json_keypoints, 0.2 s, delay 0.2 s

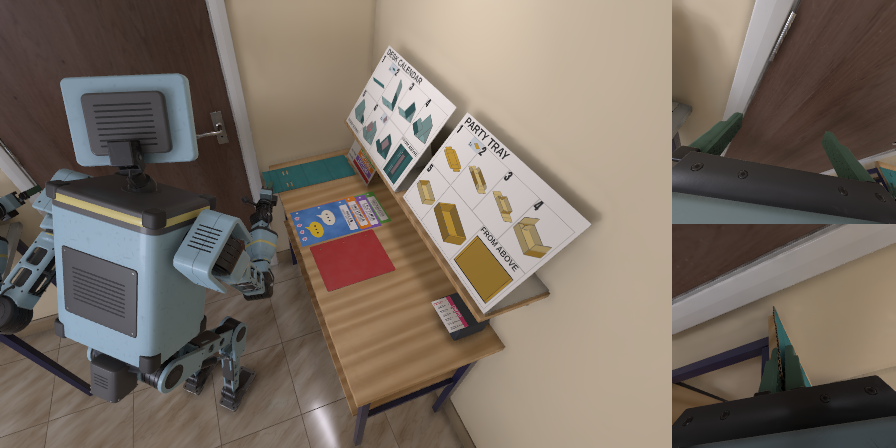R 659 -67 5, 96 28 -3, 7 -12 99, 6. L 100 557 244, 84 38 -39, 51 -80 31, 110. Base. Camera -379 -754 1106, 62 23 -75, 34 -94 0
{"right": {"points": [543.8, -100.4, 9.2, 658.1, -65.4, -7.2, 659.8, -68.5, 18.2]}, "left": {"points": [-0.5, 511.4, 290.8, 133.2, 505.4, 264.3, 66.6, 609.4, 223.6]}, "base": [0.0, 0.0, 0.000]}

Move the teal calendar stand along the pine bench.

{"right": {"points": [543.8, -100.4, 13.8, 658.2, -65.6, -1.0, 659.7, -68.1, 18.8]}, "base": [-0.1, -0.1, 0.000]}
